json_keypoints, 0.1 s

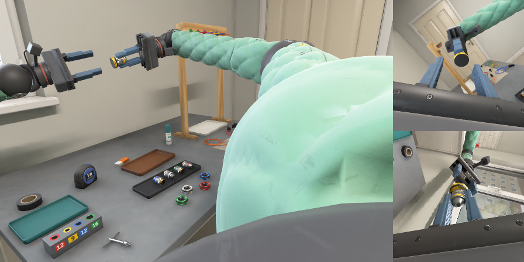R 907 26 396, -54 80 -25, -45 -2 89, 23. L 856 96 392, 54 -82 18, -43 -45 -78, 54. Camera 107 -215 408, 95 1 -31, 0 -100 -3
{"right": {"points": [972.3, -70.1, 426.1, 916.7, 26.4, 376.5, 897.5, 25.4, 414.9]}, "left": {"points": [791.3, 194.7, 370.3, 840.4, 79.3, 362.8, 872.5, 113.1, 420.6]}}

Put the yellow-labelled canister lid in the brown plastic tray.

{"right": {"points": [982.4, -75.2, 408.9, 928.4, 12.6, 345.3, 910.3, 15.2, 373.0]}, "left": {"points": [776.1, 217.4, 365.7, 825.2, 102.0, 358.2, 857.3, 135.7, 416.0]}}
